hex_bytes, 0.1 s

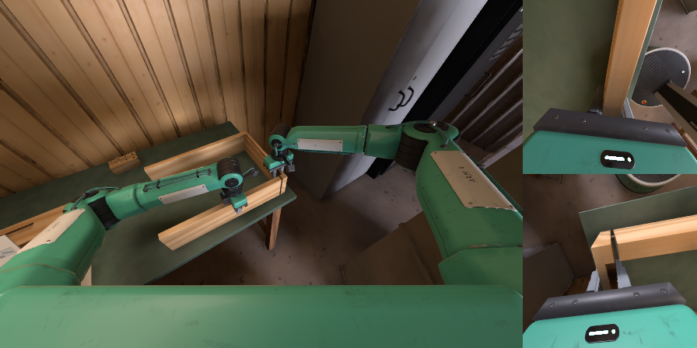R 66 591 482, 0 100 0, -85 0 -52, 22. L -94 605 336, 0 100 0, 51 0 -86, 22. Base. Head 0 50. Camera 1458, 0 77 64, 100 0 0

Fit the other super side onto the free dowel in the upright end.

8038148007EB80580FFFF81C8047FF800800800FFF800800800800800
